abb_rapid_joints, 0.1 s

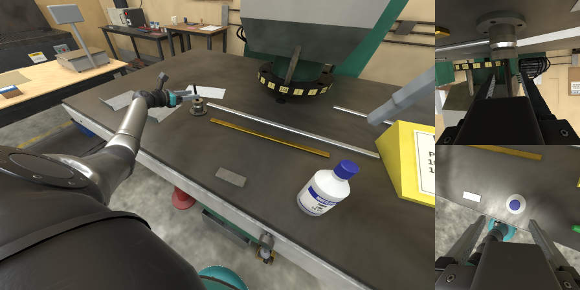R joints 111 46 -74 113 -68 97 -121, 352 -96 315, 16 21 -96, 25 -95 -17, 80. L joints 23 39 20 61 85 -51 117, 566 483 101, 94 -20 -27, 20 98 0, 47. Torso joints 346. Camera 78 42 446, 58 37 -73, 53 -85 0
T_ROB_R: MoveAbsJ [110.9,46.5,-73.9,112.9,-68.4,97.5,-121.4], vmax, fine, tool0;
T_ROB_R: g_MoveTo 80.0;
T_ROB_L: MoveAbsJ [23.2,39.2,20.2,61.3,85.3,-50.9,116.5], vmax, fine, tool0;
T_ROB_L: g_MoveTo 46.7;
Set_torso [345.6];

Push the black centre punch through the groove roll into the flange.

T_ROB_R: MoveAbsJ [110.9,46.5,-73.9,112.8,-68.4,97.5,-121.5], vmax, fine, tool0;
T_ROB_L: MoveAbsJ [15.1,41.9,24.0,70.7,86.5,-51.9,122.5], vmax, fine, tool0;
T_ROB_L: g_MoveTo 64.7;
